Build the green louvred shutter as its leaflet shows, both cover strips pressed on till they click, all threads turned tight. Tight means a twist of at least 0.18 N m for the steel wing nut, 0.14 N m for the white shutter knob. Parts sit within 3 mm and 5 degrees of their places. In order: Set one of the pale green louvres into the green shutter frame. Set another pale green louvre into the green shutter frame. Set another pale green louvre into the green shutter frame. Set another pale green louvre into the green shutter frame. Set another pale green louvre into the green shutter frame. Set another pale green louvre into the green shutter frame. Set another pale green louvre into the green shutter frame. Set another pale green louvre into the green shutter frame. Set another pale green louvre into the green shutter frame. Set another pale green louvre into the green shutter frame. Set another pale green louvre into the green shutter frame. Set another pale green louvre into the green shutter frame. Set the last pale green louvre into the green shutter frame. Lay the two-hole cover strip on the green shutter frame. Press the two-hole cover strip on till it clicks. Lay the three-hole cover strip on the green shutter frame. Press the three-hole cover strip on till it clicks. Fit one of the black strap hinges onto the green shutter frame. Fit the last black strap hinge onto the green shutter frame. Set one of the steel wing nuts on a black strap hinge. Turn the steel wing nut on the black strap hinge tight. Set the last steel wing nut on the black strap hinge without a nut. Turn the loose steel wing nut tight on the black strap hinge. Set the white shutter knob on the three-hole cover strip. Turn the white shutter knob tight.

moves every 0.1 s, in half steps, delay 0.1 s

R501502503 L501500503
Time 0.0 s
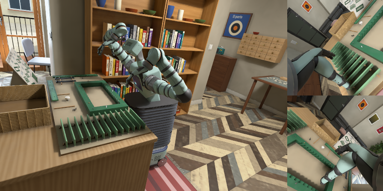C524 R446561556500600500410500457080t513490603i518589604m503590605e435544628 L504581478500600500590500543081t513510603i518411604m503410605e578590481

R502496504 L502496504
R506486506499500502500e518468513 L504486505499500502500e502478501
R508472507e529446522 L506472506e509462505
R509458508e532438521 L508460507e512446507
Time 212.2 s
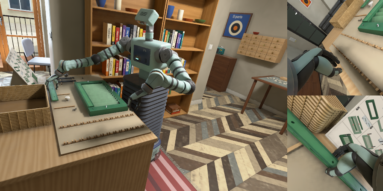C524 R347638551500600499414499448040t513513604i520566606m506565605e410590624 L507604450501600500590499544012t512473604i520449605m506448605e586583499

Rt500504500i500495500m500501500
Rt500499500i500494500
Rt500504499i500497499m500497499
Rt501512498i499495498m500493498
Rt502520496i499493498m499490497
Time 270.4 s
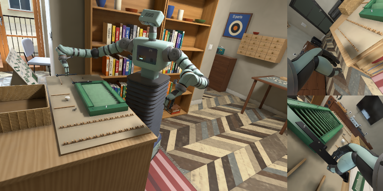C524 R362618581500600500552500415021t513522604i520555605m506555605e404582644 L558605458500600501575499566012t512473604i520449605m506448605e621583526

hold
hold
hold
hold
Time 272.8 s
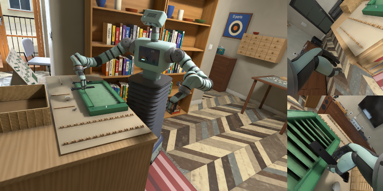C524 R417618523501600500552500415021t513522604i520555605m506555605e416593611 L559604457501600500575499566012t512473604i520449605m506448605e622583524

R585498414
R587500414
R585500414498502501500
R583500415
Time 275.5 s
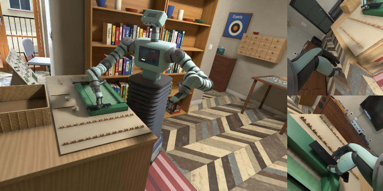C524 R450628489498600497551498414021t513522604i520555605m506555605e438591582 L559604457500600500575499566012t512473604i520449605m506448605e623583524

R501502502
R503504503
R501506504502500499500
R498506504503500495500
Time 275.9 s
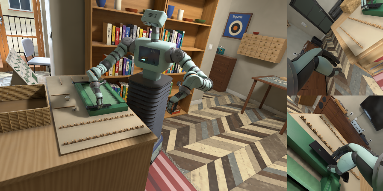C524 R451628489498600497551498414021t513522604i520555605m506555605e438591582 L559604457500600500575499566012t512473604i520449605m506448605e623583524

R498506501502498496500
R498504501500498497500
R498504504500502497500
R499504506502504499500
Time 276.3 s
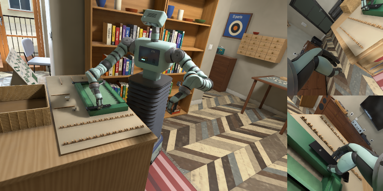C524 R450630489501600498552498415021t513522604i520555605m506555605e439590581 L559604457500600500575499566012t512473604i520449605m506448605e623583524

R498504504502502499500
R500504503502498499500
hold
hold
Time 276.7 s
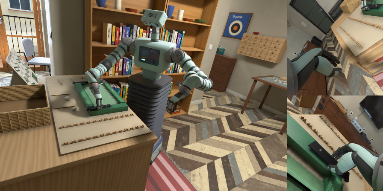C524 R450630489502600500551499414020t513522604i520555605m506555605e439590580 L559604457500600500575499566012t512473604i520449605m506448605e622583524

R500504503t501513497i498493498m500494498
Rt500505499i499498499m500498499
Rt500499500i500501500m500501500
Rt500499500i501501500m500501500
Rt500498500i501501500m500502500
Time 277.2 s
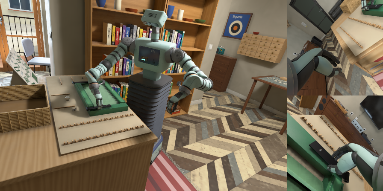C524 R450630489502600500551499414023t513521604i520557605m506556605e439590580 L559604457500600500575499566012t512473604i520449605m506448605e622583524

Rt500497500i500502500m500503500
Rt500495500i500503500m500504500
Rm500504500
Rt500494500
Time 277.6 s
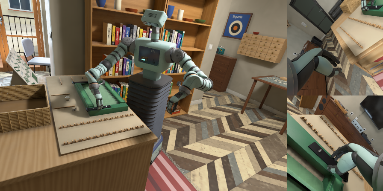C524 R450630489502600500552499414027t513520604i521559605m506559605e439590580 L559604457500600500575499566012t512473604i520449605m506448605e622583524

hold
Rt500495501
hold
R500502503t500501500m500501501
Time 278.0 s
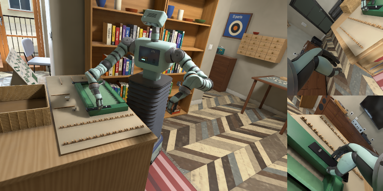C524 R450630489502600500552498414033t513514604i521560605m506561605e439590581 L559604457500600500575499566012t512473604i520449605m506448605e622583524

R500490503t500503500
R500476503
R498464501t500502500
R500458503i500501500
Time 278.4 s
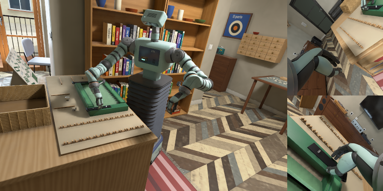C524 R450628489502600500551499414032t513516604i521560605m506562606e439590581 L559604457500600500575499566012t512473604i520449605m506448605e622583524

R500464503
R498476504m500499499
R500488503
Ri499500500
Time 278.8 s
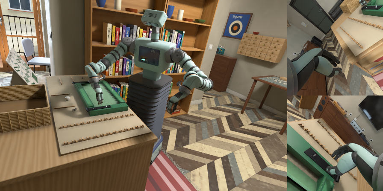C524 R450619489502600500551499414032t513517604i521561605m506561605e437587580 L559604457500600500575499566012t512473604i520449605m506448605e623583524

R500500503
hold
R500500503
R500490503
R500482503
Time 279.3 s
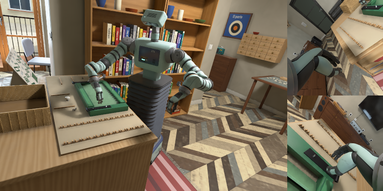C524 R450619489502600500551499414031t513517604i520561605m506561605e436587580 L559604457500600500575499566012t512473604i520449605m506448605e623583524

R497482503
R497484503
R500490503
hold
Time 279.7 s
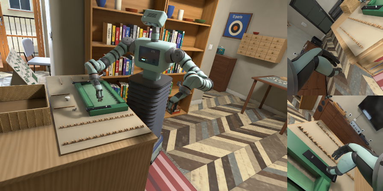C524 R450615489502600500551499414031t513517604i520561605m506561605e436585579 L559604457500600500575499566012t512473604i520449605m506448605e623583524

hold
hold
B502503500
B507511500
B513522500
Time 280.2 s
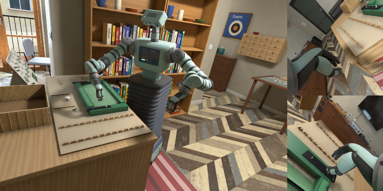C524 R451614488502600499551498414031t513517604i520561605m506561605e437585577 L559604456501600500575500566012t512473604i520449605m506448605e624583522

R505504493500500500500 B519532499
B524540499
B528547499
B531551499
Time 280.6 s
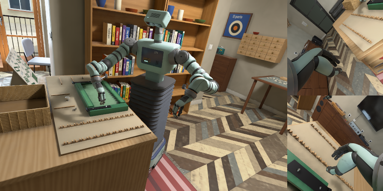C524 R460615472503600499551498414031t513517604i520561605m506561605e447585560 L568604440501600500576499566012t512473604i520449605m506448605e633583504

R501500504 B532552499
B530551499
B528547499
B524540500
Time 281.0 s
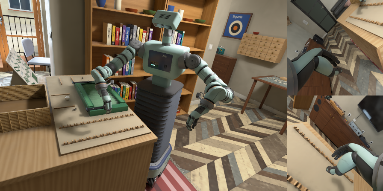C524 R473615449502600500551498414031t513517604i520561605m506561605e460585538 L581605416500600500576499565012t512473604i520449605m506448605e646583481

B519531500
B513521499
B506510500
hold
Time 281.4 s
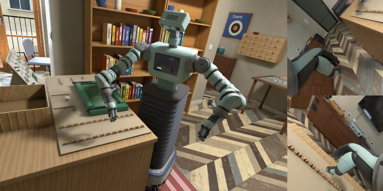C524 R480615437502600500551499414031t513517604i520561605m506561605e465586529 L588605404500600501576499565012t512473604i520449605m506448605e652582471

hold
hold
hold
hold
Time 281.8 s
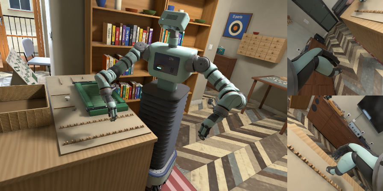C524 R479614438503600499551498414031t513517604i520561605m506561605e465585528 L587604405501600500576500565012t512473604i520449605m506448605e652583471

hold
hold
hold
R498504504 L498504504e500492494
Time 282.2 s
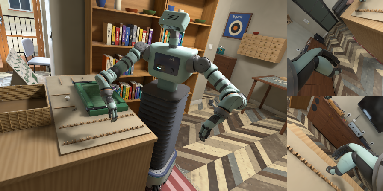C524 R480615437503600499551498414031t513517604i520561605m506561605e465585528 L588604404500600500576499565012t512473604i520449605m506448605e652583471

R501520502e498512494 L498518501e514484491
R501538502502500499500e489532493 L500536500e521484488
R498552501e485546494 L500550500502500499500e521494488
R497554500e485548494 L498554501e517498489
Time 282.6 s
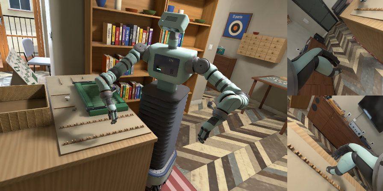C524 R480621437503600500551499414031t513517604i520561605m506561605e464593528 L588610404501600501576499565012t512473604i520449605m506448605e656581470

R498544501e482544494 L500544503e515500490
R500536506e478542495 L501536504e514500491
R500526506498500501500e474536493 L500524506e511494491
R500506503e476516494 L501508504498500501500e509482492
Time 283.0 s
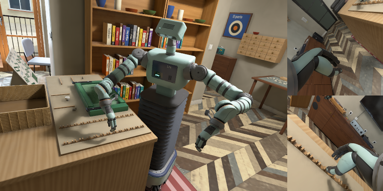C524 R479631437503600500551499414031t513517604i520561605m506561605e458603528 L588620404501600501576498565012t512473604i520449605m506448605e659581468

Re489496493 L501498504e505484496
Le499492498
hold
hold
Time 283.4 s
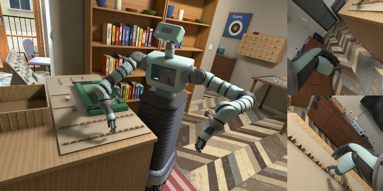C524 R480630437502600499551498414031t513517604i520561605m506561605e457603527 L588620404501600500576499565012t512473604i520449605m506448605e660578468

E499500
E486494
E458481
E425465
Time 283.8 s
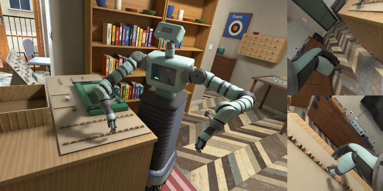C524 R480631437503600500551498414031t513517604i520561605m506561605e457603527 L588620404501600500576499565012t512473604i520449605m506448605e660578468

E398453
E387448
E394451
E420463
